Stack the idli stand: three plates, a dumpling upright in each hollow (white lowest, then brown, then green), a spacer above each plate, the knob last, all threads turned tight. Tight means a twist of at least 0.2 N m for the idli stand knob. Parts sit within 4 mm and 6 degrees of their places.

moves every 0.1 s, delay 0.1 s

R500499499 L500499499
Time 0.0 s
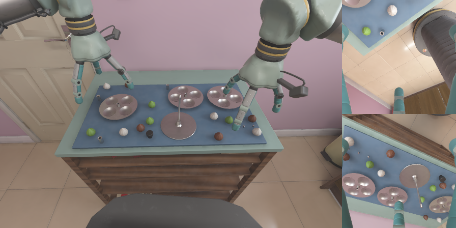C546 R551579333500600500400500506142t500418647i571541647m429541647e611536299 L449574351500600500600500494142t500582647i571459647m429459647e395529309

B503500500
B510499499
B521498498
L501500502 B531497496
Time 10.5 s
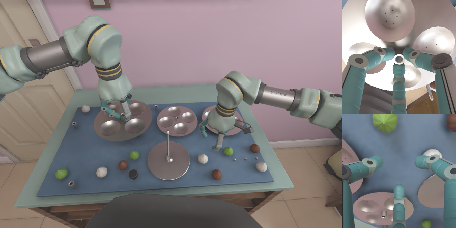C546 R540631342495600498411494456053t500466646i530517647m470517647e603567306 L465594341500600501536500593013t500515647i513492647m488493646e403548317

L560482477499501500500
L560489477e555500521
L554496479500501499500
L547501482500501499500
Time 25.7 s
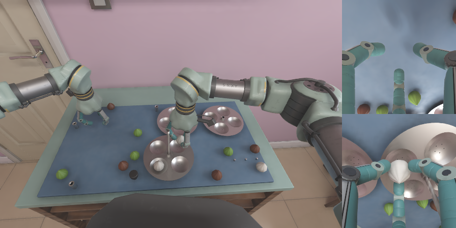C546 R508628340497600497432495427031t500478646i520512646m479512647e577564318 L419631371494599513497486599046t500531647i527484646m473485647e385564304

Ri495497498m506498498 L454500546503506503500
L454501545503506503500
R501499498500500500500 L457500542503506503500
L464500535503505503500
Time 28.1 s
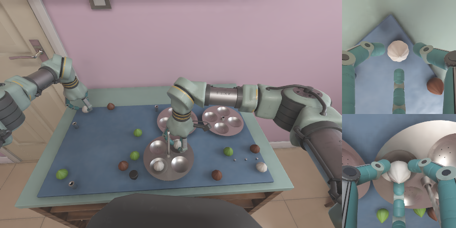C546 R507635339496600496435495424030t500477647i520512646m480511647e575569317 L396639395491598518507482598046t500531647i527484646m473485647e400569314

R501498499t500498500i502501500m498501500 L501508498t500495500i496502500
R501494499t500496500i503502500m497502500 Lt500495500m505503500
R503487502t500495500i504502500m496502500 Lt500495500i496502500m505503500
R508480505t500494500i505503500m495503500 L501499498t500495500m505503500
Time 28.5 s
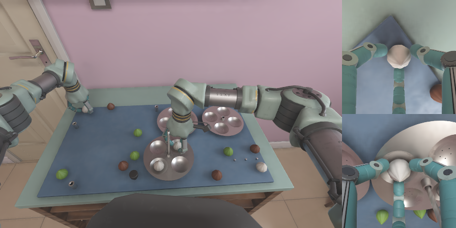C546 R507634340496600496435495424037t500473647i523513647m477513647e575568318 L395642395491598519507482598035t500526647i523486646m478488647e401570314

R522478510500499500500i504502500 Lt500495500i497502500m505503500
R537481512t500497500 Lt500499499i500501500m502501499
R552488506501498499500m499501500 Lt500496498i496503498m506503497
R561494495501497499500 Lt500494497i493504497m508505496
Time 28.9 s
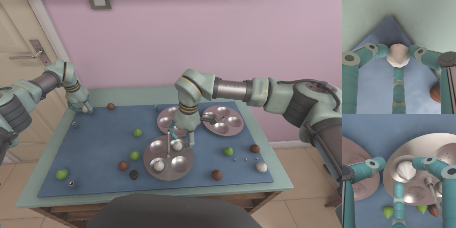C546 R516629343497600497436495424046t500469647i526515647m473515647e583563316 L395642395491598519507482598032t500524646i522488646m480489647e401570314

R566499485501497499500 Lm507504497
R567501478501497499500 Lt500496499i495502499m505503498
R566502475501497499500 Lt500497499i496502499m504503498
R565503474501497499500
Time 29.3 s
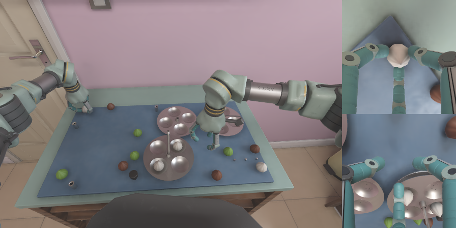C546 R537629338498600498438497421046t500469647i527515647m473515647e601561308 L395642395491598519507482598031t500523646i521488646m481489646e401570314

R565503474501496499500 L501495498
R565503474 L503492497500501500500
R565503474501497499500 L509485494500505500500
R565503474501497499500 L518481488499509499500
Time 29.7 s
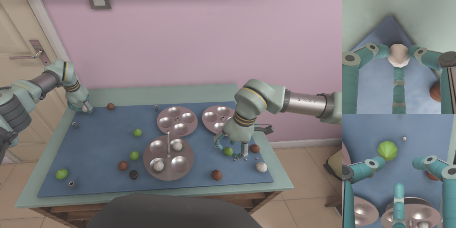C546 R558630330499600499441499419046t500469647i527515647m473515647e619560294 L396640395491598519509482598030t500523646i521488646m481489646e400569314

R563503474501497499500 L531479479498514499500
R559502475501497499500 L543481471497518498500
R549502479 L552484466496521498500
R537501485500498499500 L557487464496522498500t500496499i496502498m505503498
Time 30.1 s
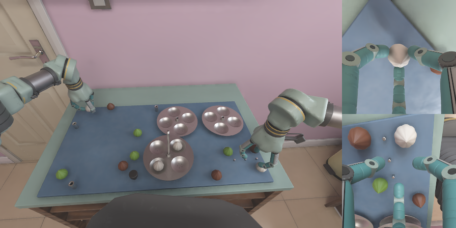C546 R575631324499600500443500418046t500469647i527515647m473515647e629560282 L405635389495598518523484596030t500523646i521488646m481489646e394566311

R522501491 L559490464496522498500i495503498
L559491464496522498500i494503498m506503498
L558491464496522498500t500496498
L558491464495522499500
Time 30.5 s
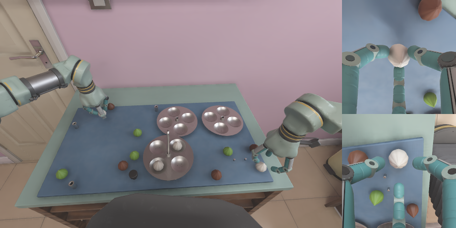C546 R583632321500600500445500417046t500469647i527515647m473515647e634559274 L427632377501599514548487587029t500523646i521488646m481489646e390564308

L559491463495523499500t500497499i497502499m504502499
L559491463495522499500
L559491464496522499500m504503498
L559492464496522500500
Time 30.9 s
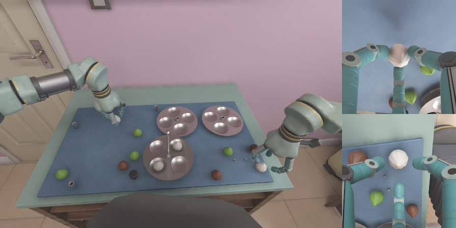C546 R583632321500600500445500417046t500469647i527515647m473515647e634559274 L444630367504600509566491575030t500523646i521488646m481489647e392562310

L559493464496522500500
L559493463496522501500
L559494463496521500500
L558496462496520501500
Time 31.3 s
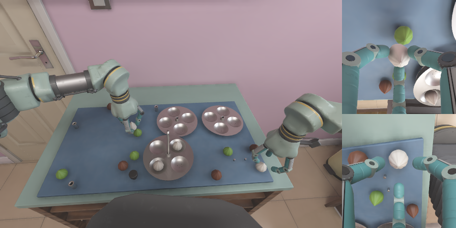C546 R583632321500600500445500417046t500469647i527515647m473515647e634559274 L465627354505600503584494554029t500523646i521488646m481489646e402561317

L556499462496518501500
L552501463497516501500
L542502468497513500500
L530503475498509500500
